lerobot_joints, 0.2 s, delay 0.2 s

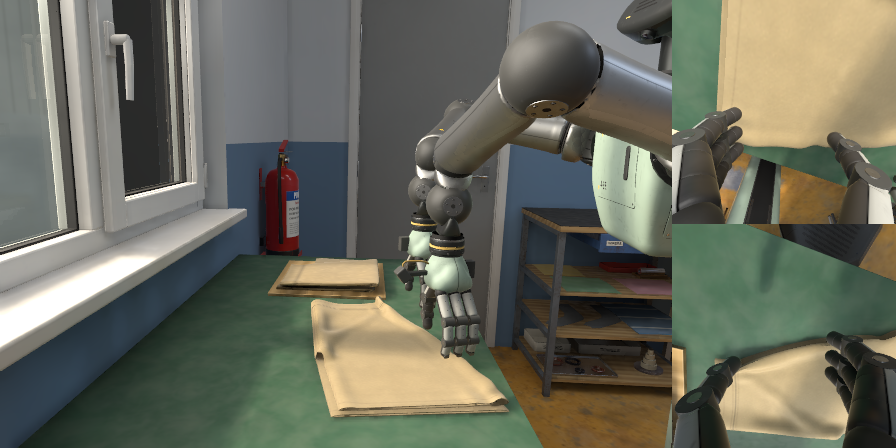R joints 103 19 -111 104 -70 7 55, 491 -65 881, 0 0 -100, -48 88 0, 98, tips 0 -60 145, 23 56 147, 0 56 147, -23 56 147. L joints 110 36 -119 120 -68 5 -73, 445 173 885, -1 0 -100, 44 -90 -1, 99, tips 0 60 146, 23 -56 147, 0 -56 147, -23 -56 147. Torso joints 701. Base. Camera 475 992 1227, 20 -96 -18, -98 -20 1
{"right_j1.pos": 103.0, "right_j2.pos": 19.4, "right_j3.pos": -111.5, "right_j4.pos": 103.9, "right_j5.pos": -70.3, "right_j6.pos": 7.5, "right_j7.pos": 54.8, "right_grip.pos": 78, "right_thumb_x.pos": 0.0, "right_thumb_y.pos": -60.1, "right_thumb_z.pos": 145.3, "right_index_x.pos": 23.0, "right_index_y.pos": 55.8, "right_index_z.pos": 147.0, "right_middle_x.pos": 0.0, "right_middle_y.pos": 55.7, "right_middle_z.pos": 147.1, "right_ring_x.pos": -23.0, "right_ring_y.pos": 56.5, "right_ring_z.pos": 147.1, "left_j1.pos": 109.7, "left_j2.pos": 36.2, "left_j3.pos": -119.0, "left_j4.pos": 120.2, "left_j5.pos": -67.8, "left_j6.pos": 5.4, "left_j7.pos": -72.8, "left_grip.pos": 78, "left_thumb_x.pos": 0.0, "left_thumb_y.pos": 60.3, "left_thumb_z.pos": 145.7, "left_index_x.pos": 23.0, "left_index_y.pos": -55.6, "left_index_z.pos": 146.9, "left_middle_x.pos": 0.0, "left_middle_y.pos": -56.0, "left_middle_z.pos": 146.8, "left_ring_x.pos": -23.0, "left_ring_y.pos": -55.7, "left_ring_z.pos": 147.0, "t1.pos": 701.4, "forward.pos": 0.0, "left.pos": 0.0, "turn_left.pos": 0.0}

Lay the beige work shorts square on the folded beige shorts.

{"right_j1.pos": 102.5, "right_j2.pos": 17.3, "right_j3.pos": -110.5, "right_j4.pos": 103.3, "right_j5.pos": -70.8, "right_j6.pos": 7.4, "right_j7.pos": 58.2, "right_grip.pos": 65, "right_thumb_x.pos": 0.0, "right_thumb_y.pos": -52.1, "right_thumb_z.pos": 145.4, "right_index_x.pos": 23.0, "right_index_y.pos": 48.7, "right_index_z.pos": 147.0, "right_middle_x.pos": 0.0, "right_middle_y.pos": 49.4, "right_middle_z.pos": 147.1, "right_ring_x.pos": -23.0, "right_ring_y.pos": 48.6, "right_ring_z.pos": 147.1, "left_j1.pos": 109.8, "left_j2.pos": 33.1, "left_j3.pos": -120.6, "left_j4.pos": 109.6, "left_j5.pos": -66.3, "left_j6.pos": 9.1, "left_j7.pos": -82.1, "left_grip.pos": 67, "left_thumb_x.pos": 0.0, "left_thumb_y.pos": 54.5, "left_thumb_z.pos": 145.3, "left_index_x.pos": 23.0, "left_index_y.pos": -49.5, "left_index_z.pos": 146.9, "left_middle_x.pos": 0.0, "left_middle_y.pos": -49.9, "left_middle_z.pos": 146.8, "left_ring_x.pos": -23.0, "left_ring_y.pos": -49.6, "left_ring_z.pos": 147.0, "t1.pos": 700.8, "forward.pos": 0.0, "left.pos": 0.0, "turn_left.pos": 0.0}
